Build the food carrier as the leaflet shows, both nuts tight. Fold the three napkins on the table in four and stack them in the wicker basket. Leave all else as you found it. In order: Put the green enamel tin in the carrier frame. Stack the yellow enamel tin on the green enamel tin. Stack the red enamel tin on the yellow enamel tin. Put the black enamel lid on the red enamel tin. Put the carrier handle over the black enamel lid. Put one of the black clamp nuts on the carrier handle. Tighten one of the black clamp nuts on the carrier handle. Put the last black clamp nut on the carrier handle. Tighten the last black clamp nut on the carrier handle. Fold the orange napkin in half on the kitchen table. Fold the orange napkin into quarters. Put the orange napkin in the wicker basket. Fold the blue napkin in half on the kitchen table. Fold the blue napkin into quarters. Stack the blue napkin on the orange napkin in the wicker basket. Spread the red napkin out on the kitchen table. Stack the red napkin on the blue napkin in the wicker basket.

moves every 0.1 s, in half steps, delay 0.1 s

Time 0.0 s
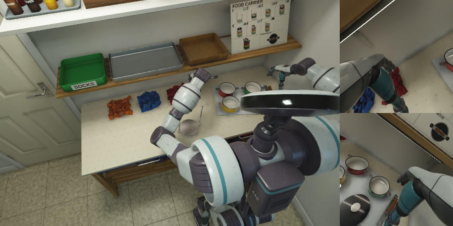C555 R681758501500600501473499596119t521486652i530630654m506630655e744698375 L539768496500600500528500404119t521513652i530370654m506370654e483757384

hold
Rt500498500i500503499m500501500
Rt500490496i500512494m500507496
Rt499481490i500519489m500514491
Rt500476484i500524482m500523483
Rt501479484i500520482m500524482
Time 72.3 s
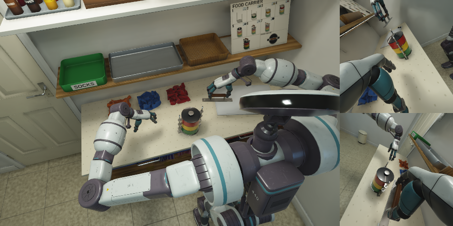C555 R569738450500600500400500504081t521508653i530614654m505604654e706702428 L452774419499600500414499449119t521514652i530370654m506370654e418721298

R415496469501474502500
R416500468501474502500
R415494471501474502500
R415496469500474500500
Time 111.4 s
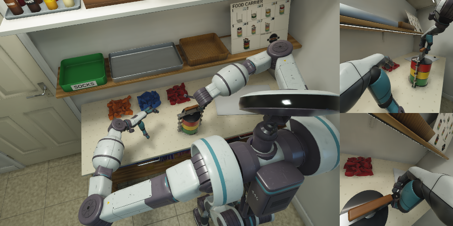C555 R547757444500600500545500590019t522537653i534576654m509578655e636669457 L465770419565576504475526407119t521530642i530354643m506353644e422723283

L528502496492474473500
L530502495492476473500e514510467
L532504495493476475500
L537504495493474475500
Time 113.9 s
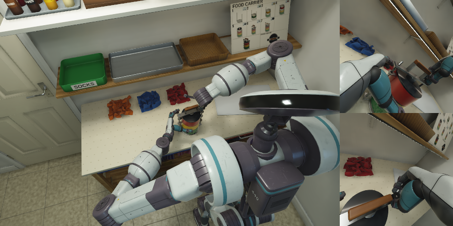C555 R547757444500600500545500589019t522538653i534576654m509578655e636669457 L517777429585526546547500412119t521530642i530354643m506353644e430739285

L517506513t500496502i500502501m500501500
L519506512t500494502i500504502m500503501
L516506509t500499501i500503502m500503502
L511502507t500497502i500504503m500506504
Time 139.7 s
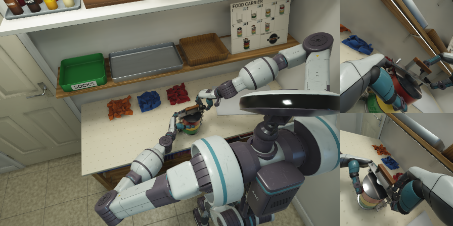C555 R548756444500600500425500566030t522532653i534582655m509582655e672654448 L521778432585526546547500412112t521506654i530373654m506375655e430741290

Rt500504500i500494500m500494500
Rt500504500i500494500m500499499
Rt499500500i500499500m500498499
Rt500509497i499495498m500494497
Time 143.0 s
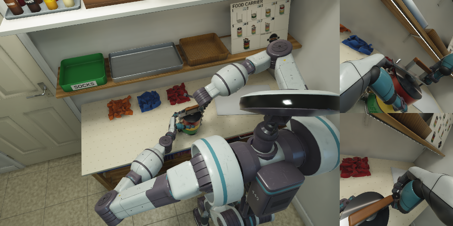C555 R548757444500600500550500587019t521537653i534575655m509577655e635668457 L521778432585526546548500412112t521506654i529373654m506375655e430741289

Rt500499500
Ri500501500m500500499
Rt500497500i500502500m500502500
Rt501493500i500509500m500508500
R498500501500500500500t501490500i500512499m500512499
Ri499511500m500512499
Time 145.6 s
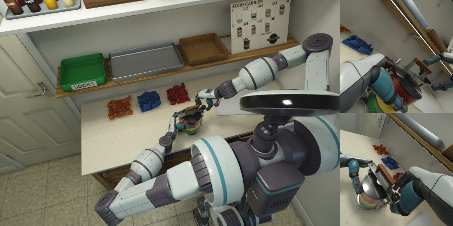C555 R548756444500600500425500566042t521527653i533589655m509589654e672655448 L521778432585526546547500412112t522506653i530373654m506375655e430741289

Rt500504500i500495500m500495500
Rt500504500i500495500m500495500
Rt500504500i500494500m500495500
Rt500504500i500494500m500495500
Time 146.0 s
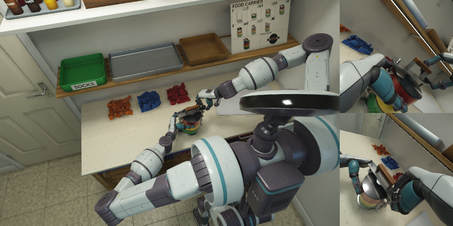C555 R548756444500600500425500566031t521531653i533582655m509582654e672655448 L521778432585526546547500412112t522506653i530373654m506375655e430741289

Rt500499500i500494500m500495500
Ri500499500m500495500
Rm500495500 Lt500484502i499506502m501502500
Rt500502500i500497499m501500500
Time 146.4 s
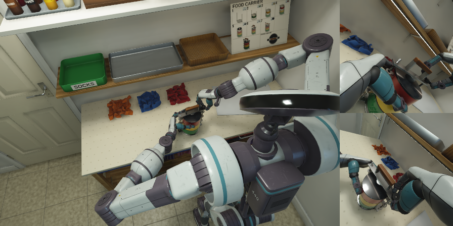C555 R548756444500600500425500566024t521532653i533577655m509575655e672655448 L521778432585526546547500412112t522506653i530373655m506375655e430741289

Rt501511498i500493498m500497498
Rt501518496i499490497m499494496
R502500499500502500500t501519495i498489497m499491496
R500500500500516500500i498489497
R500502500500530500500t502518495m500491497e478508510
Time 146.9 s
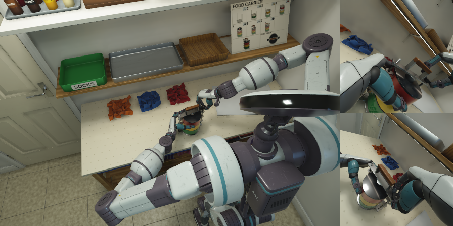C555 R548757444500600500425500566020t521535653i534576655m509575654e672655448 L521778432585526546547500412112t521505654i529373654m506374655e430741289

R500502500500536500500
R499500498499538498500t503521494i498488496m499490496
R499502498501538497500t503524493i497486495m499489495
R497502499502538499500t503525492m499488495e456508514
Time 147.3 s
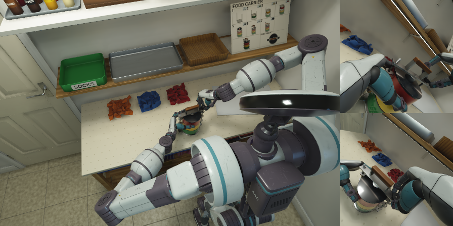C555 R548756444500600500443500582019t521535653i534575655m509574654e667657450 L521778432585526546547500412112t521505654i529373654m506374655e430741290

R497500499502538499500
R498500501499538498500t504525492
R497502499499536498500
R497502499499536498500e453506512
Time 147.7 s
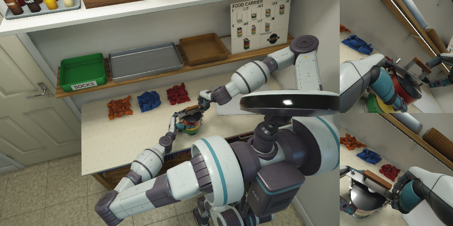C555 R548757444499600500468500595019t521536653i534575655m508574654e659660452 L521778432585526546547500412112t521505654i529372654m506374655e430741289

R497500499501538497500
R497500499501538497500
R496500499502538499500e454510508
R496500499500538500500
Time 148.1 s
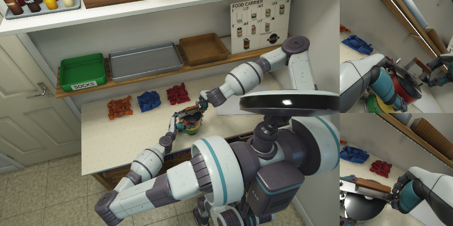C555 R548757444500600500495500600019t521536653i534575655m508574654e651662455 L521778432585526546547500412112t521505654i529372654m506374655e430741290

R496500499499538498500
R496502499499536498500e456512507
R496500499500536500500
R495500498500538500500 Lt501486502i500507502m499504500
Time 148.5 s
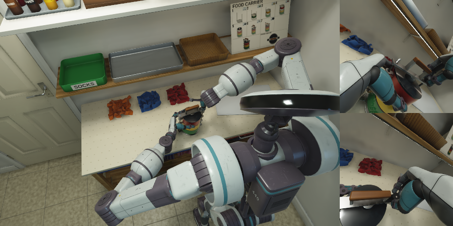C555 R548757444500600500519500598019t521536653i534575655m508574654e643664456 L521778432585526546547500412112t521505654i529372654m506374655e430741289

R496500499499538498500e461514503
R494500500499534498500e458494500
R494500500499522498500
hold
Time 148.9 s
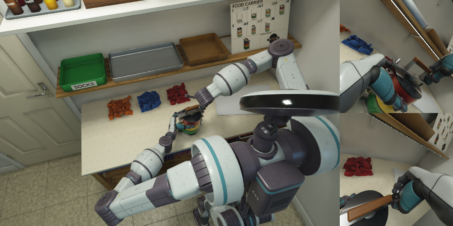C555 R548757444500600500544500590019t521536653i534575655m508574654e636666456 L521778432585526546547500412112t521505654i529372654m506375655e430741289

R496500499500502500500
hold
hold
R496500499t503518495i498489496m500491496
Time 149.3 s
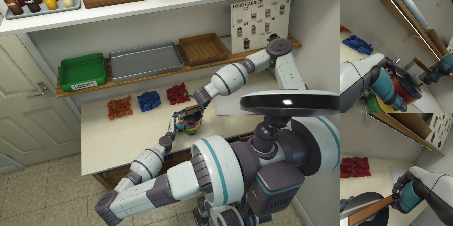C555 R548757444500600500550500586019t521536653i534575655m508574654e634666456 L521778432585526546547500412112t521505654i529372654m506375655e430741289

Rt501506499i499496499m500497499
Rt500499500i500501500m500501500
hold
Rt500499500
Rt500499500i500500499m500500499
Rt500497500i500502500m500502500
Rt501494500i500508500m500509500
Rt501491500i500513499m501514499
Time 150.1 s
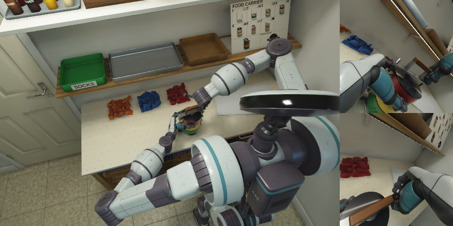C555 R548757444500600500551500586026t520533653i534579655m508578655e634666456 L521778432585526546547500412112t521505654i529372654m506375655e430741289

Ri500510499m501515499
Rt500497500i500505500m501506500
hold
R502500499500498500500t500501500m500497500
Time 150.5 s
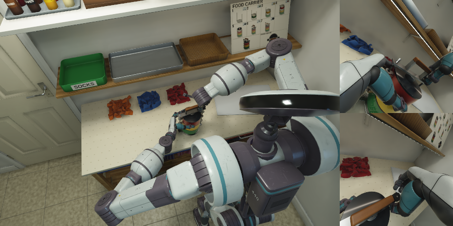C555 R547757444500600500550500586046t521525653i534590654m509592654e634666456 L521778432585526546547500412112t521505654i529372654m506375655e430741289

R502500499500484500500m500498500
R504500499500466500500e526480497
R503498501499438503500
R503498501499414503500e581464488
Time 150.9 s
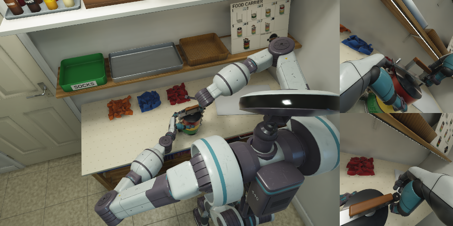C555 R547757443501600500534500594043t521526653i534589655m509590654e636664456 L521778432585526546547500412112t521505654i529372654m506375655e430741289

R504500499499402503500
R502500499499400503500e608472476
R502500499499400503500
R502498499499404503500e604474469
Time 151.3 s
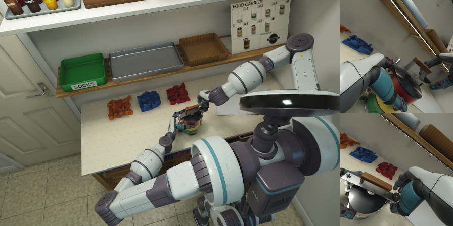C555 R548757444501600500466500594043t521526653i534589655m509590654e654658453 L521778432585526546547500412112t521505654i529372654m505375655e430741289

R504500501497424503500
R504496501498450505500
R503498501499476504500
R501500502499492503500
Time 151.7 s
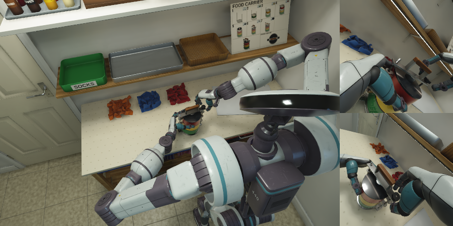C555 R548756443501600501426500567043t521526653i534589655m509589654e670653448 L521778432585526546547500412112t521505654i529372654m505375655e430741289

hold
R500500500t500501500i500498500m500499500
Rt500504500i500494500m500495500e502494499
hold
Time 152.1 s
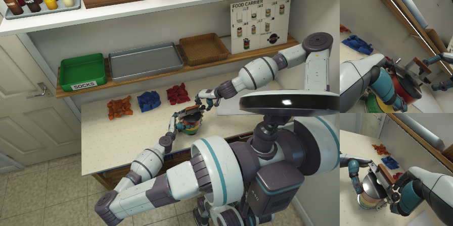C555 R548756443500600500425500566042t521527653i534588655m509589654e671653448 L521778432585526546547500412112t521505654i529372654m505375655e430741289

Rt500504500i500494500m500495500
Rt500504500i500494500m500495500
Ri500494500m500495500
Rt500504500i500494500m500495500
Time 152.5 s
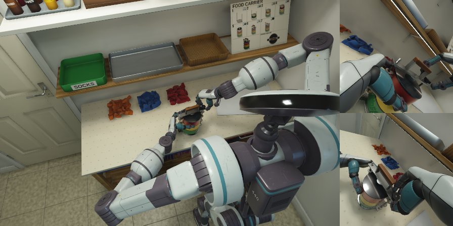C555 R548756443500600500425500566030t521531653i534581655m509582654e671653448 L521778432585526546547500412112t521505654i529372654m505375655e430741289

Rt500504500i500494500m500495500 Lt500485502i500506502m501504501
Rt500504500i500499500m500495500
Rt500499500m500495500
Rt500504499i499495498m500499499
Rt501514496i498490497m499495497
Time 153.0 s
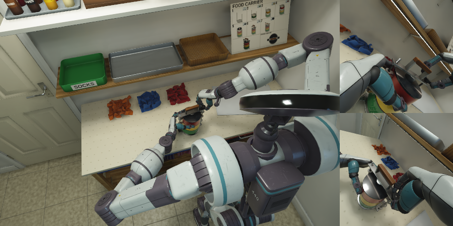C555 R548756444500600500425500566024t521533653i534577655m509577655e671653448 L521778432585526546547500412112t521505654i529372654m506374655e430741289

Rt502523494i498486496m499491496
Rt502519495i498488497m499492497
R500500500500502500500t502519495
R500500500500514500500i498488496
R500502500500528500500t502520495m500492497
R500502500500536500500t503520494i498488496e472512512
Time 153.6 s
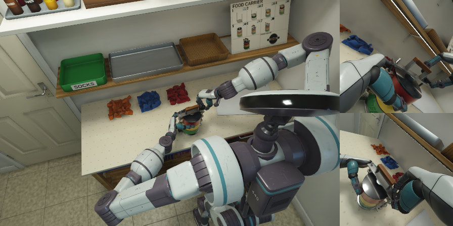C555 R548756443500600500428500569020t521536653i534576655m509576654e671654448 L521778432585526546547500412112t521505654i529372654m506374655e430741290

R500502500501538497500t504522493i498488496m500491496
R500502500501538497500t504524492i498487495m499489495
R500500500502538499500
R500500500500536500500e457506511
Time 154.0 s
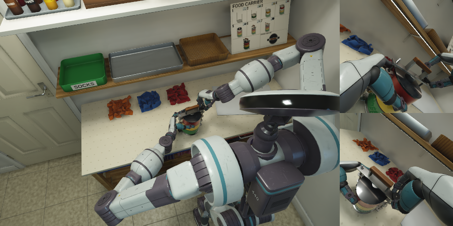C555 R548757443500600500449500586020t520536653i534575655m509576654e664656451 L521778432585526546547500412111t521505654i529372654m506374655e430741290

R500502500499536498500t505525493
R498500501501538497500
R498500501501538497500
R498500501501536497500e455506510
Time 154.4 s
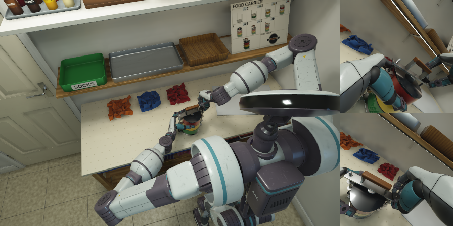C555 R548757443500600500473500596020t520536653i535575654m509576654e656658453 L521778432585526546547500412111t521505654i529372654m506374655e430741290

R498500501500536500500
R498500501500538500500
R498500501501538497500e452508509
R497500499501538497500
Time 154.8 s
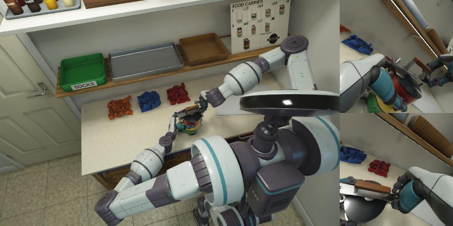C555 R548757443499600500497500600020t520536653i534575654m509576654e649661455 L521778432585526546547500412111t521505654i529372654m506374655e430741290

R496500499501536497500
R498500501500536500500e463512505
R498500501500538500500
R496500501499538498500
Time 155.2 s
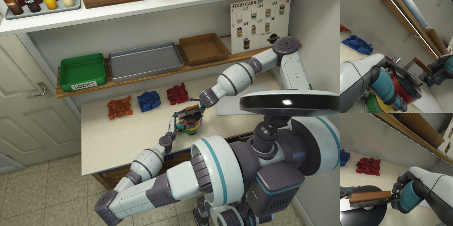C555 R548757443500600500527500596020t520536653i535575654m509576654e641663456 L521778432585526546547500412111t521505654i529372654m506374655e430741290

R496500499501534497500
R496500499502522499500
Rt506524492i497486496
R498500501
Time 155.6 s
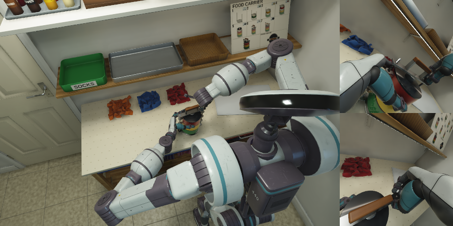C555 R548757443500600500548500587020t520536653i535575654m509577654e635667456 L521778432585526546547500412111t521505654i529372654m506374655e430741290

hold
Rt505518495i498489497m500491497
Rt501506499i499496499m500497499
Rt499500500i500500499m500501500 Lt501486502i501507502m499505500
Rt500499500i500501500
hold
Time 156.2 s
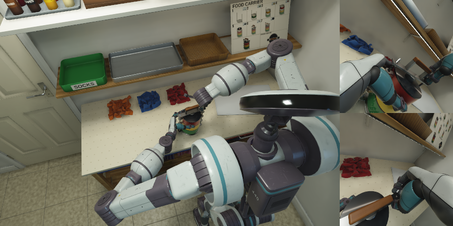C555 R548757443500600501549500587023t519535653i534577655m509578655e635667456 L521778432585526546547500412111t521505654i530372654m506374655e430741290

Rt501499500i500501500m500501500
Rt501497500i500502500m500503500
Rt501493500i500509499m500507500
Rt501491500i499512499m500511499
Rt501494500i499509499m500508500
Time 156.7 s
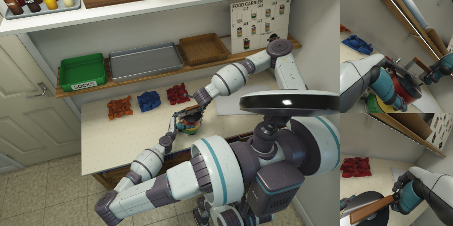C555 R547757443500600501549500587029t520532653i534580655m509582655e635667456 L521778432585526546547500412111t521505654i530372654m506374655e430741290

Rt501498500
Ri500501500
R500500500500498500500
R502500499500484500500
R502500499500466500500e526478497
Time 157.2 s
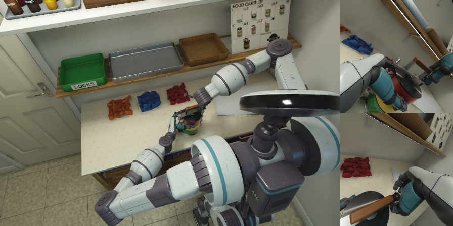C555 R547757443500600500548500588043t521526653i534589654m509590654e635667456 L521778432585526546547500412111t521505654i530372654m506374655e430741290

R504500499498440501500
R503498501498416501500e579464489
R503500501498404501500e600466483
R503498501499402503500e608470476
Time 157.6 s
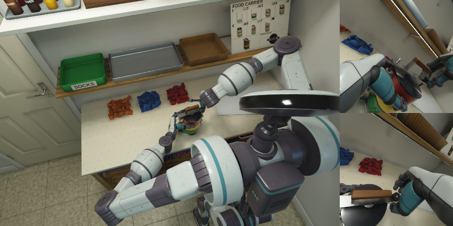C555 R548757443501600500509500600043t521526653i534589654m509590655e644661455 L521778432585526546547500412111t522505654i530372654m506374655e430741290

R502498499499402504500
R501500497497404503500e604480469
R503498501498426505500
R503496503498450505500
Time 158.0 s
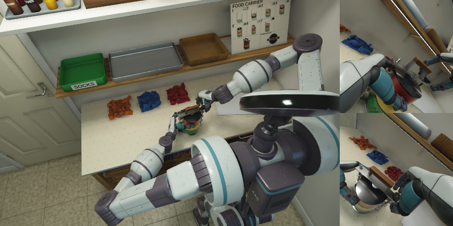C555 R548757443502600501442501581043t521526653i534589654m509590655e665656450 L521778432585526546547500412111t521504654i530371654m505374655e430741289

R503500501499474503500e528492490
R500498500499492503500
hold
Rt500502500i500499500m500498500
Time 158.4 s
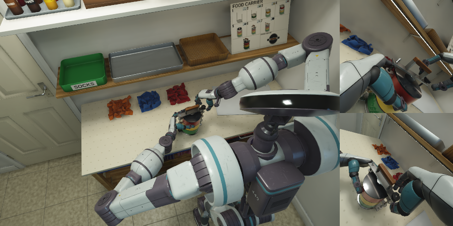C555 R548757443501600501424500566043t521526653i534589654m509590655e671654448 L521778432585526546547500412111t521504654i530371654m505374655e430741290

Rt500505500i500496500m500495500
Li499508502m501505501
Rt500504500i500496500m500495500
Rt500504500i500496500m500495500
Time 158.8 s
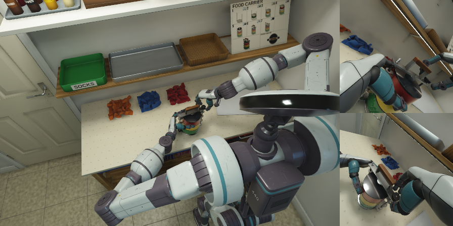C555 R548756443500600500425500566036t522530653i534586654m509586655e671654448 L521778432585526546547500412111t521504654i530372654m506374655e430741290

Ri500496500m500495500
Rt500504500i500496500m500495500
Rt500504500i500496500m500495500
Ri500496500m500495500
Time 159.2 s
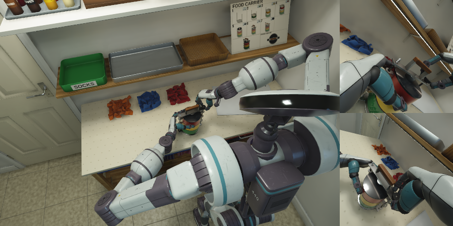C555 R548756443500600500425500566027t522534653i534582654m509580655e671654448 L521778432585526546547500412111t521504654i529372654m506374655e430741290

Rt500499500i500496500m501500500
Ri500496500
Ri500496500
Ri500498500
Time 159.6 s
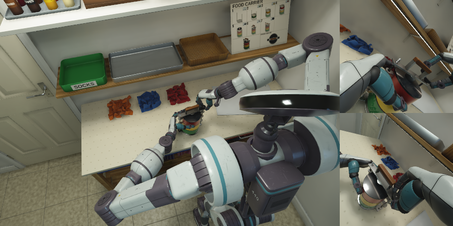C555 R548756443500600500425500566024t522534653i534577655m510579655e671654448 L521778432585526546547500412111t521504654i529372654m506374655e430741290

Rt500510498i499497499m499494498
Rt501518496i499494498m499491497
Rt501516496
R501500502500502500500t501517495i499493497m499491496
R501502502500514500500
R500502500500528500500t501517495i499492497m500490496
R500500500500536500500m500491497e470510511
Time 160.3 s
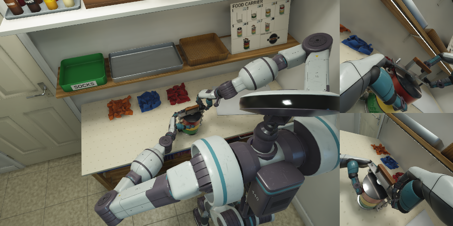C555 R548757443500600500428500569019t522537653i534576654m509578654e671655448 L521778432585526546547500412111t521504654i529372654m506374655e430741290

R498500501500538500500t502518495i498491498m500490497
R498500501501538497500t502521494i498490497m499489496
R500500500501538497500t503524493i498489497m499487495
R500502500502536499500t503525492e458506513
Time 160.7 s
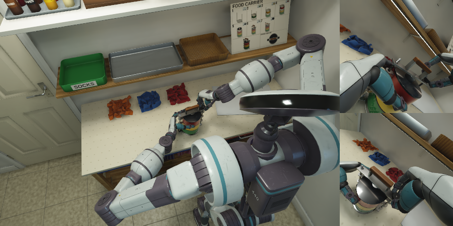C555 R548757443500600500449500586019t521537653i534575654m509578655e665657451 L521778432585526546547500412111t521504654i529372654m506374655e430741290

R500502500500536500500
R498500501499536498500
R498500501501538497500
R498502501501538497500e453506511
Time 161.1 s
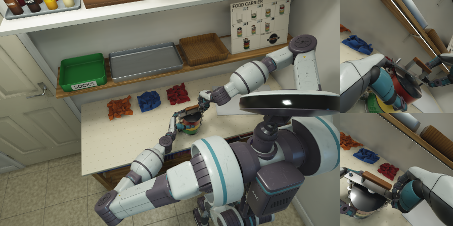C555 R548757443499600500473500596018t520538653i534575654m509577654e657659453 L521778432585526546547500412111t521504654i529372654m506374655e430741290

R498500501501536497500
R498500501500536500500
R498502501500536500500e458512509
R498500501499538498500
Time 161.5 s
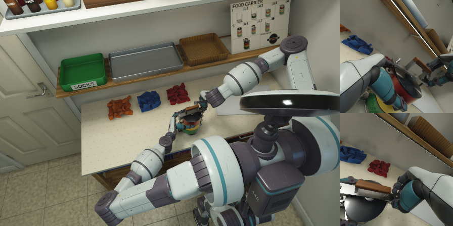C555 R548757443499600500500500600018t519538653i534574654m509577654e649662455 L521778432585526546547500412111t521504654i529372654m506374655e430741289

R498500501501538497500t506524492i497489496
R498500501501536497500
R497500499499536498500e463512503
R498500501500536500500
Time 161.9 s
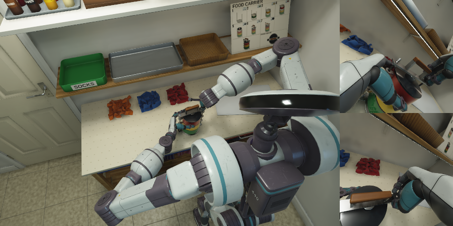C555 R548757443500600500527500596018t520538653i534575654m509577655e641665456 L521778432585526546547500412111t522504654i529372654m506374655e430741290

R496500499500534500500
R497500499499522498500
hold
hold
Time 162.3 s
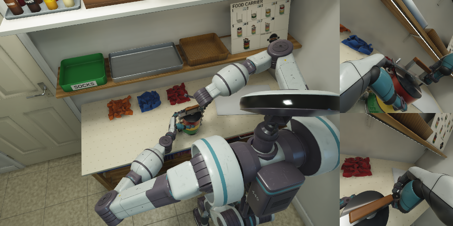C555 R548757443500600500548500588018t521538653i534575654m508577655e636668456 L521778432585526546547500412111t521504654i529372654m506374655e430741289

Rt504518495i498491497m500490496
Rt501506499i499497499m500496499
Rt500499500i500501500m500501500
hold
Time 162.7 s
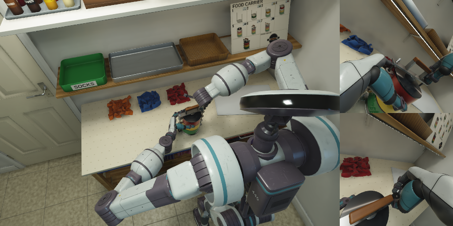C555 R548757443501600500549499587019t521538653i533576654m508578655e635668456 L521778432585526546547500412111t521504654i529372654m506374655e430741289

Rt500499500
Ri500501500m500500499
Rt500497500i500503500m500502500
Rt501494500i500508500m500507500
Rt501491500i500513499m501511499
Ri500510500m501510499
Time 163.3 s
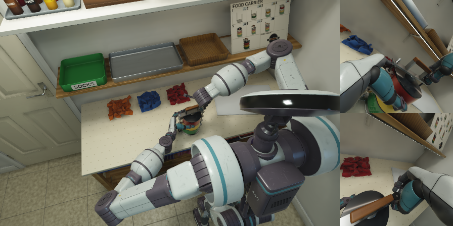C555 R548757443500600500548500587031t521532653i534582655m508584655e635668456 L521778432585526546547500412111t521504654i529372654m506374655e430741289

Ri500505500m501504500
hold
R501500502500498500500i500499500m500498500
R501500502500486500500
